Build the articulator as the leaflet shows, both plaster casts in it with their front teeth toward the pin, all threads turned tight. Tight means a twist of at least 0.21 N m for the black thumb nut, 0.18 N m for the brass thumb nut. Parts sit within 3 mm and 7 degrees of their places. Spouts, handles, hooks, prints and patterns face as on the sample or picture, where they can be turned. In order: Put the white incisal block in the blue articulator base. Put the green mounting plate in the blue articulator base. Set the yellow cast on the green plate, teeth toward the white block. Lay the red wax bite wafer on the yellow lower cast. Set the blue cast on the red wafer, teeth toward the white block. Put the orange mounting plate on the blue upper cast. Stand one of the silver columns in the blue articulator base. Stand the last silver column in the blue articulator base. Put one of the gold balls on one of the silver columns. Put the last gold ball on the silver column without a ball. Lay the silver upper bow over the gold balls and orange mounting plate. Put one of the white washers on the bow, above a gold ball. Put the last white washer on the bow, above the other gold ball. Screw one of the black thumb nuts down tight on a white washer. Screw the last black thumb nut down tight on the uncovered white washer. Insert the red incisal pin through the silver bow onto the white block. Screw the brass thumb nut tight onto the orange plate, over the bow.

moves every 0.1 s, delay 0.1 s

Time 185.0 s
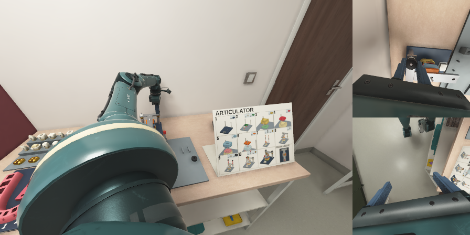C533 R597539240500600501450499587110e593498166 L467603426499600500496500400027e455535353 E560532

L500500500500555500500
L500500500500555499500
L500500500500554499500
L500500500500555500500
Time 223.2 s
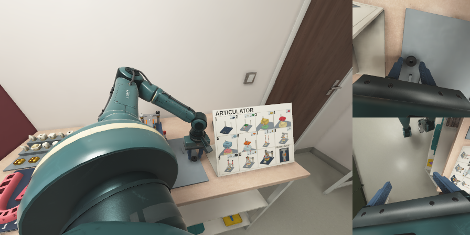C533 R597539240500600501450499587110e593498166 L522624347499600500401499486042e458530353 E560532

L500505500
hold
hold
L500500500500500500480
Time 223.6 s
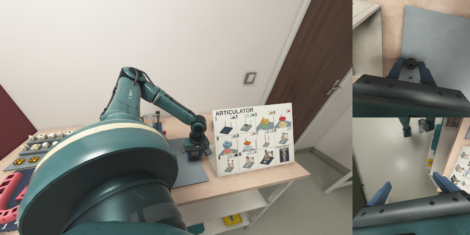C533 R597539240500600501450499587110e593498166 L522627347499600500401499486042e460530354 E560532

hold
hold
hold
hold
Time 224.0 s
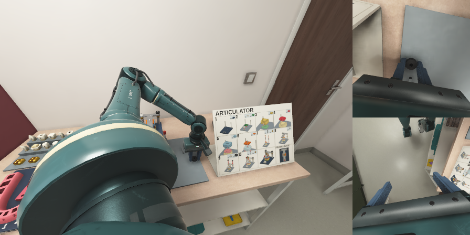C533 R597539240500600501450499587110e593498166 L522627347499600500401499486029e460530354 E560532

L500500500500500500492
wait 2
L499493500
L497485502500498500500
L489475510500492500500
L480469519500487500500
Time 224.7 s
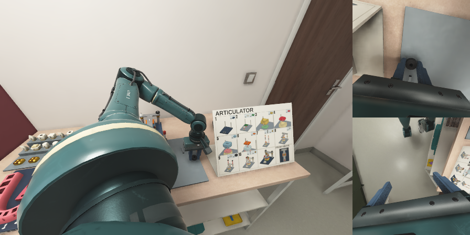C533 R597539240500600501450499587110e593498166 L522625347499600500401499486028e457531353 E560532

L473470524500483500500
L470474526500480500500e458572479
L467477529500478501500e471561478
L461478534500475502500e479544479
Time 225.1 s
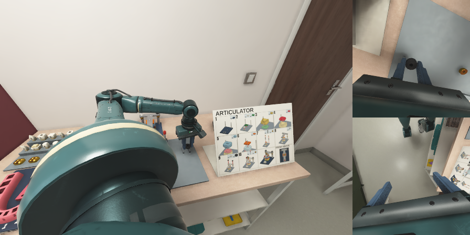C533 R597539240500600501450499587110e594498166 L513611356501600500407501463028e438552346 E560532

L460479535500474501500e485530482
L458481535500474501500e487514486
L459482535500474501500e488502490
L459483537501473501500e490495494
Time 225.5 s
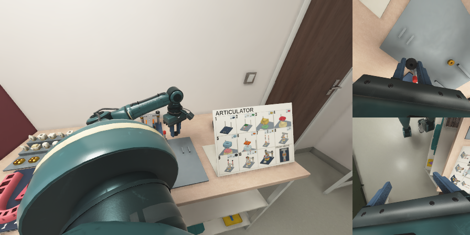C533 R597539240500600501450499587110e593498166 L496603370500600499426500433028e430566339 E560532

L459484538501472501500e492494496
L458485537500473501500e494489499
L458486537500473501500e497492500
L458487538501472501500e501493503
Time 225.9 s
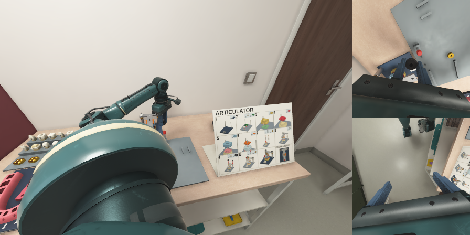C533 R597539240500600501450499587110e593498166 L479596385500600499457499410028e427564337 E560532

L459489538501472501500e503492505
L458491539501472501500e505489507
L458493539501473501500e508486510
L458495539501472501500
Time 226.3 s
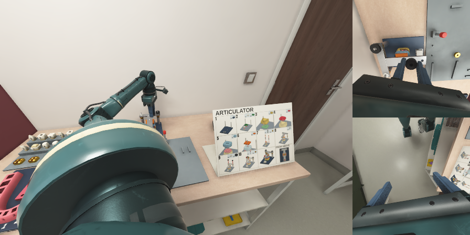C533 R597539240500600501450499587110e593498166 L464592399500600499490499400028e428560338 E560532

L458500538501472501500
L460506537500474501500
L469512529501480501500
L481516518501487501500
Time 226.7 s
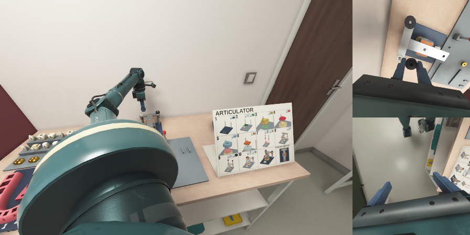C533 R597539240500600501450499587110e593498166 L445592416500600498533498406028e434552344 E560532

L491515509501494501500
L496509504
hold
L500501500
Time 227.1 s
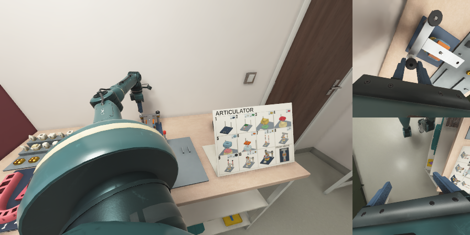C533 R597539240500600501450499587110e593498166 L440597421499600499544500410028e437549346 E560532

hold
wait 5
L500502501
L500503501
L500504500
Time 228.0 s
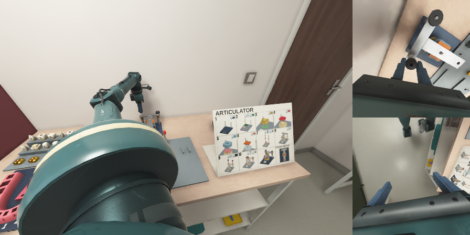C533 R597539240500600501450499587110e593498166 L440598421499600499544500410028e437549346 E560532

L500505500
L500506500
L500505500
L500505500
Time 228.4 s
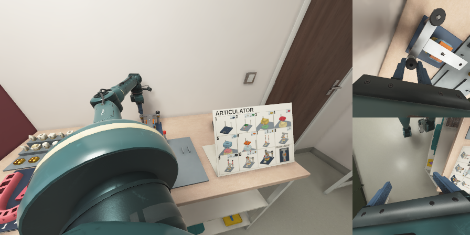C533 R597539240500600501450499587110e593498166 L440600421499600499544500410028e437549346 E560532

L500505500
L499505500
L500504500
L500503500
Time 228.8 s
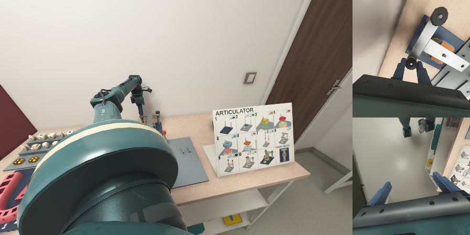C533 R597539240500600501450499587110e593498166 L440602421499600499544500410028e437549346 E560532

hold
hold
L500501500501521500500
L500501500501543500500
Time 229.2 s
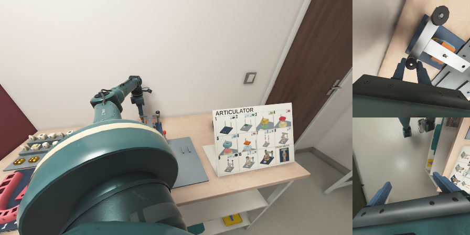C533 R597539240500600501450499587110e593498166 L440603421499600499544500410028e437549346 E560532

L500501500500554500500
L500501500500555500500
L500501500500555500500
L500501500500555500500
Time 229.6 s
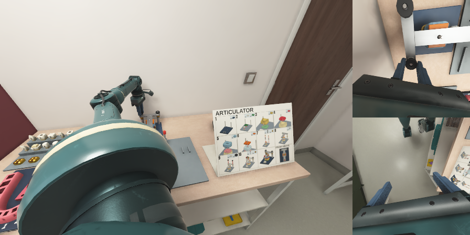C533 R597539240500600501450499587110e593498166 L440603421499600500487500401028e436550346 E560532

L500501500500555500500
L500501500500554500500
L500501500500554500500e499498500
L500501500500554500500
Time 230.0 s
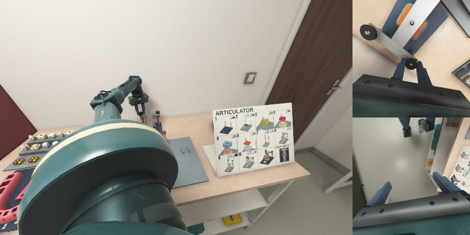C533 R597539240500600501450499587110e593498166 L440603421499600500420499440028e436550346 E560532

L500501500500555500500
L500501500500555500500
L500501500500555500500
L500501500500554500500
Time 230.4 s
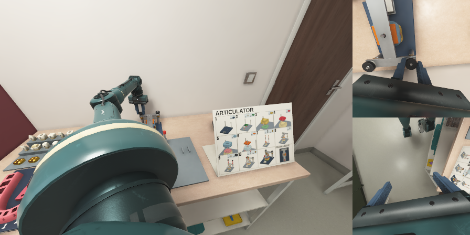C533 R597539240500600501450499587110e593498166 L440603421499600500403499523028e436550346 E560532

L500501500500554500500
L500501500500555500500
L500501500500554500500e499497501
L500501500500555500500
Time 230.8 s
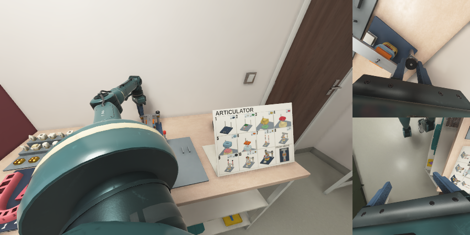C533 R597539240500600501450499587110e593498166 L440603421499600500447500585028e436550346 E560532

L500501500500555500500
L500501500500551500500
L500501500500532500500
L500501500500512500500
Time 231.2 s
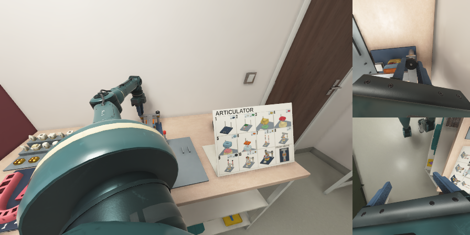C533 R597539240500600501450499587110e593498166 L440603421499600500513500599028e436550346 E560532

hold
hold
L500501500500500500510
L500501500500500500509
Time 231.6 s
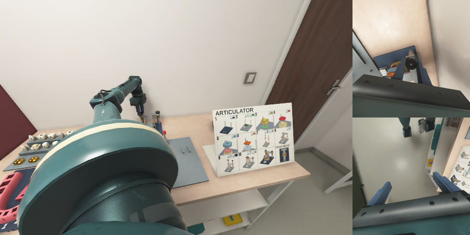C533 R597539240500600501450499587110e593498166 L440603421499600500532500595028e436550346 E560532

hold
hold
L500499500500496500500
L500499500500478500500
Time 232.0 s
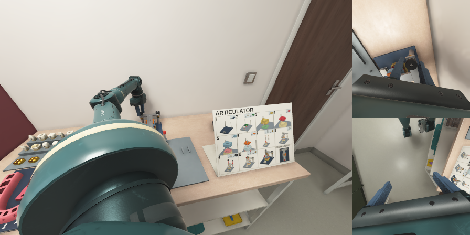C533 R597539240500600501450499587110e593498166 L440603421499600500532500595037e436550346 E560532

L500500501500458500500
L500500500500448500500
L500499500500446500500
L500500500500446500500
